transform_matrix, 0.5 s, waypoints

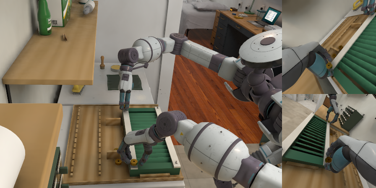R 745 -168 82, 2 4 -100, 26 96 5, 30, tips 21 33 153, 33 83 155, 9 83 154. L 740 244 84, 3 -1 -100, -91 41 -3, 30, tips 21 -33 153, 33 -83 155, 9 -83 155. Base. Camera 873 1059 825, -14 -87 -48, -99 12 7
right matrix: -0.965 0.263 0.019 0.745 0.263 0.964 0.045 -0.168 -0.007 0.048 -0.999 0.082; gripper: 0.030; thumb: 0.021 0.033 0.153; index: 0.033 0.083 0.155; middle: 0.009 0.083 0.154
left matrix: -0.409 -0.912 0.028 0.740 -0.912 0.409 -0.014 0.244 0.001 -0.031 -1.000 0.084; gripper: 0.030; thumb: 0.021 -0.033 0.153; index: 0.033 -0.083 0.155; middle: 0.009 -0.083 0.155
base: 0.000 0.000 0.000

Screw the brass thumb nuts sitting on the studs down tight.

right matrix: -0.983 -0.181 -0.017 0.745 -0.182 0.982 0.044 -0.170 0.009 0.047 -0.999 0.079; middle: 0.009 0.084 0.155
left matrix: 0.411 -0.911 0.031 0.739 -0.912 -0.410 0.022 0.242 -0.007 -0.037 -0.999 0.083; gripper: 0.029; thumb: 0.022 -0.033 0.153; middle: 0.009 -0.083 0.154
